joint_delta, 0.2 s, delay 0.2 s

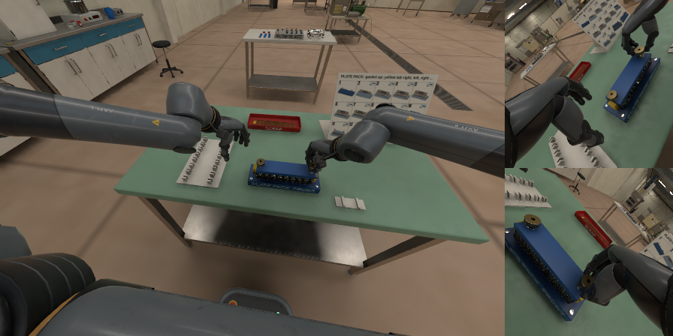R joints 72 78 -72 114 -114 52 -135, 543 -141 109, 3 -1 -100, 96 29 3, 23, tips 16 28 123, 25 68 125, 6 68 125, -14 62 121. L joints 107 86 -110 137 64 -39 60, 516 123 174, 0 -4 -100, -89 45 -2, 70, tips 16 -3 123, 27 -90 125, 6 -90 124, -16 -90 121. Torso joints 640. Base. Camera 127 11 542, 65 9 -75, 14 -99 0

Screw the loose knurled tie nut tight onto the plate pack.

R501500501500502502499485t502515496i499491498m500493498r500500500 L500501500501500500500501t500500500i500500500m500500500r500500500 B500500500
